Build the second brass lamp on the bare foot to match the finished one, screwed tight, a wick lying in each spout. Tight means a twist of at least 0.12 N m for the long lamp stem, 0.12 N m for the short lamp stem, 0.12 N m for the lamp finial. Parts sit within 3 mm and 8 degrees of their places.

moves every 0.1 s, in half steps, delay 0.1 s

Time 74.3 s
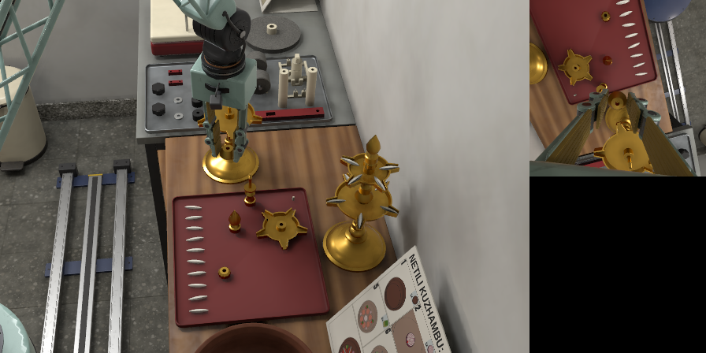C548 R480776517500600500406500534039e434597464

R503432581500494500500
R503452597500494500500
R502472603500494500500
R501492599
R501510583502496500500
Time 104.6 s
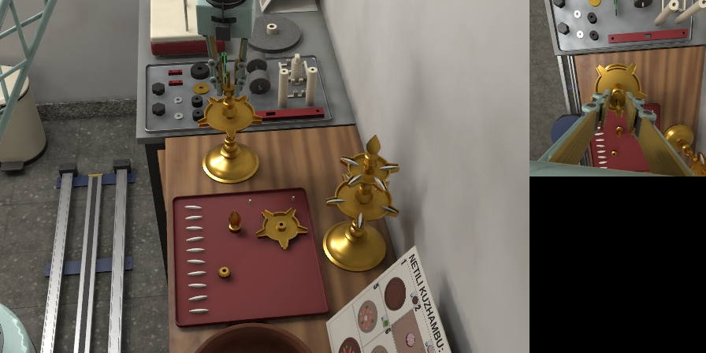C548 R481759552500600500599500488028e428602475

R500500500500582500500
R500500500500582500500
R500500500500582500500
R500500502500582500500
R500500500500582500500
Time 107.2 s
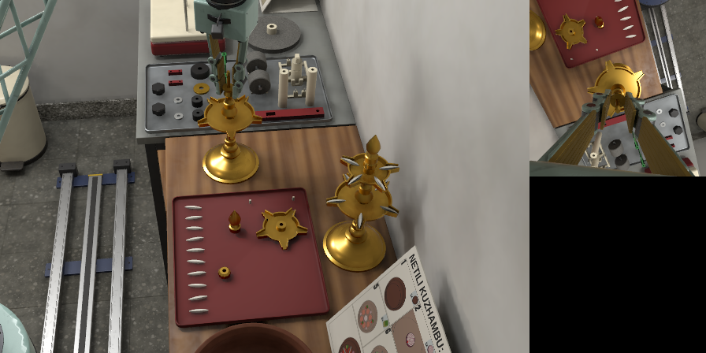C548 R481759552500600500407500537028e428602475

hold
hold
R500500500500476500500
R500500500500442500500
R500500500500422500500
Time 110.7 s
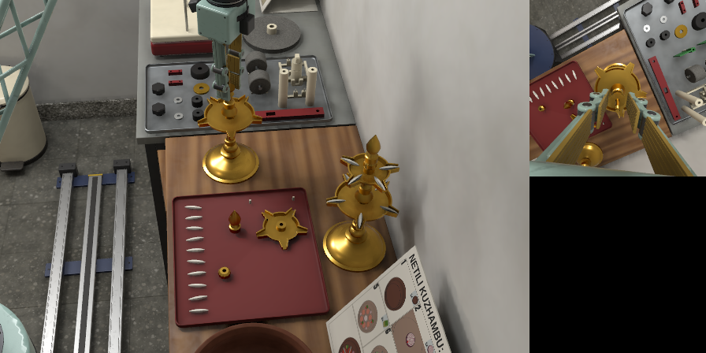C548 R481759552500600500542500591038e428602475

R500500500500418500500
R500500500500420500500
R500500500500420500500
R500500500500418500500
R500500500500420500500
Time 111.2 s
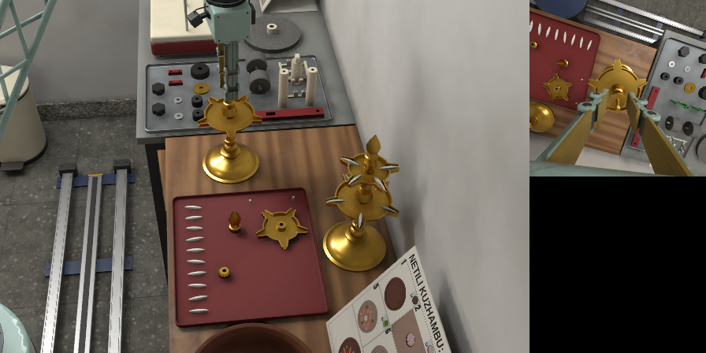C548 R481759552500600500468500595038e428602475

R500500500500444500500
R500500500500476500500
hold
R500500500500500500485
hold
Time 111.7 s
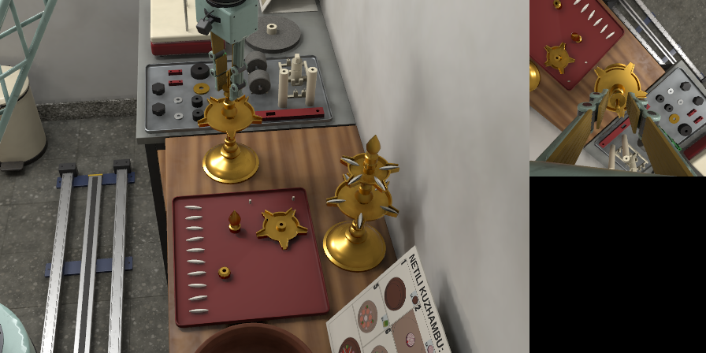C548 R481759552500600500432500573038e428602475

hold
hold
hold
hold
R500502500500502500500
R500502500500526500500
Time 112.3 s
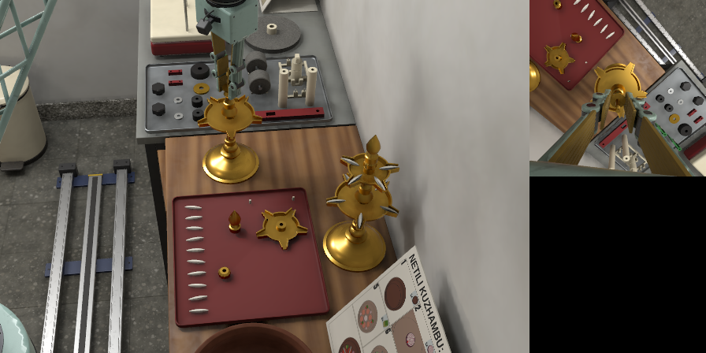C548 R481759552500600500432500574028e428602475

R500502500500558500500
R500502500500580500500
R500502500500584500500
R500502500500584500500
R500502500500584500500
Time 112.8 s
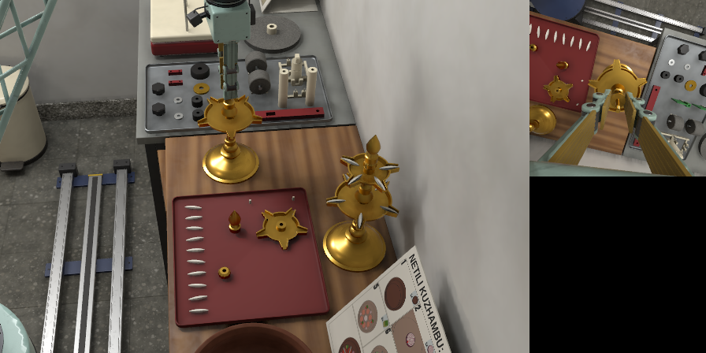C548 R481759552500600500486500599028e428602475

R500502500500582500500
R500502500500582500500
R500502500500584500500
R500502500500584500500
R500502500500584500500
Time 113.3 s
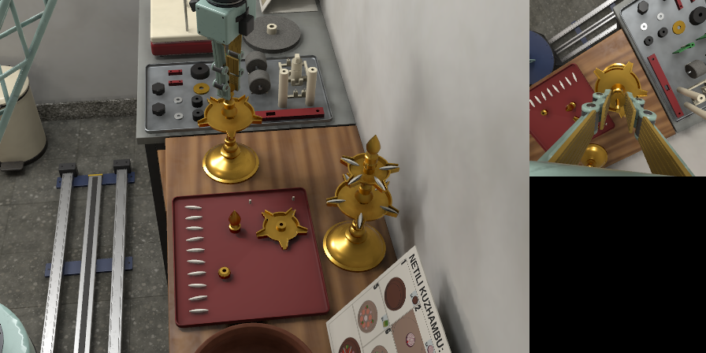C548 R481759552500600500560500580028e428602475

R500502500500584500500
R500502500500584500500
R500502500500582500500
R500502500500584500500
R500502500500584500500
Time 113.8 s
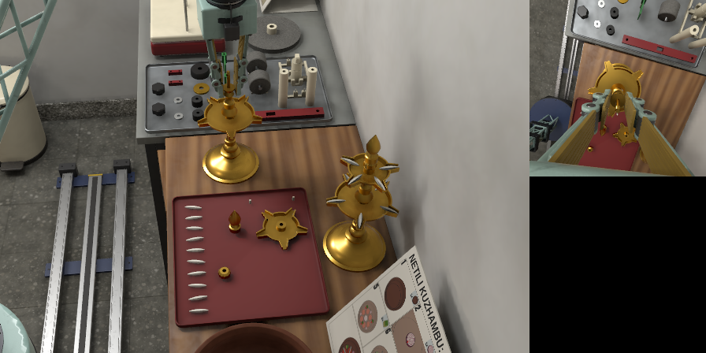C548 R481759552500600500599500514028e428602475

R500502500500584500500
R500502500500584500500
R500502500500584500500
R500502500500582500500
R500502500500582500500
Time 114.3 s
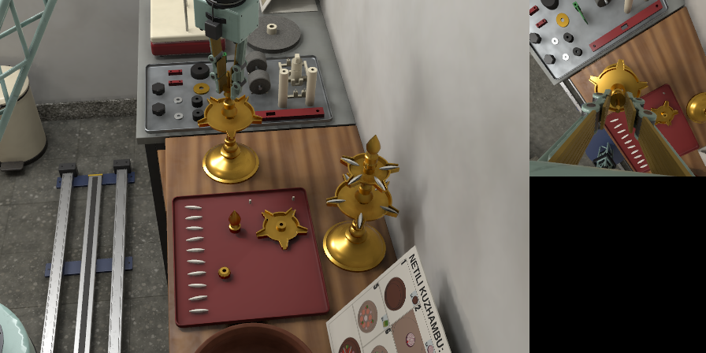C548 R481759552500600500580500439028e428602475

R500502500500584500500
R500502500500584500500
R500502500500582500500
R500502500500584500500
R500502500500584500500
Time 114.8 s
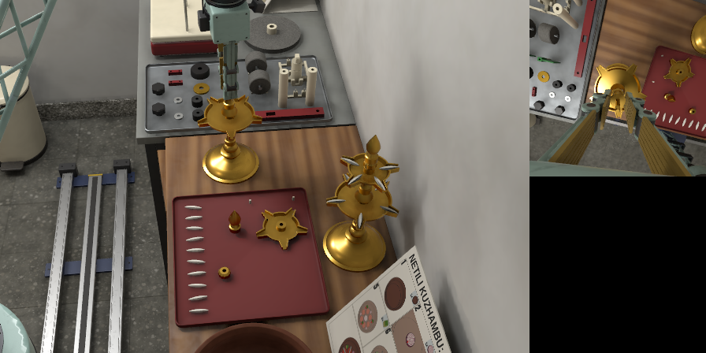C548 R481759552500600500514500401028e428602475

R500502500500584500500
R500502500500584500500
R500502500500584500500
R500502500500584500500
R500500500500584500500
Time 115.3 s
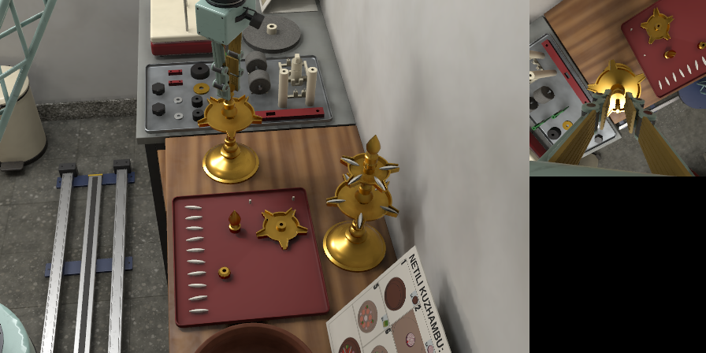C548 R481759552500600500439500421028e428602475

R500500500500582500500
R500500500500584500500
R500500500500584500500
R500500500500560500500
R500500500500528500500
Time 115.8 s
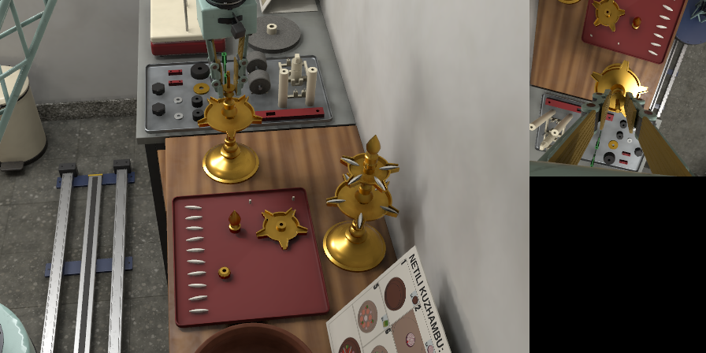C548 R481759552500600500401500483029e428602476

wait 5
R500502500
hold
hold
R500502500500500500513
hold
hold
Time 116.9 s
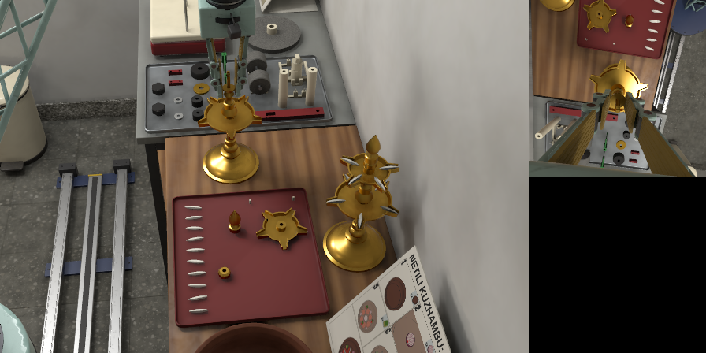C548 R481759552500600500401500489029e428602476

hold
hold
hold
R500500500500466500500
R500500500500434500500
R500500500500420500500
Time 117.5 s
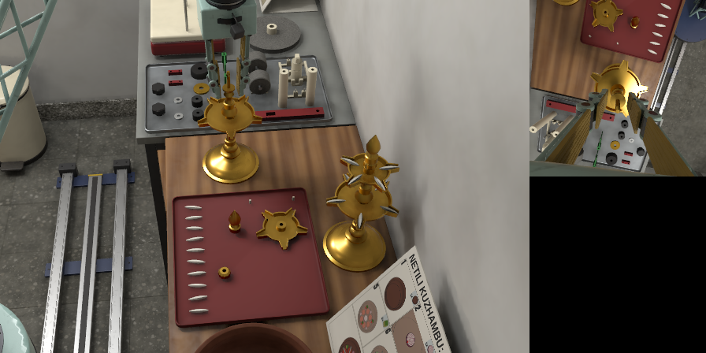C548 R481759552500600500402500480041e428602476

R500500500500420500500
R500500500500420500500
R500500500500420500500
R500500500500420500500
R500500500500420500500
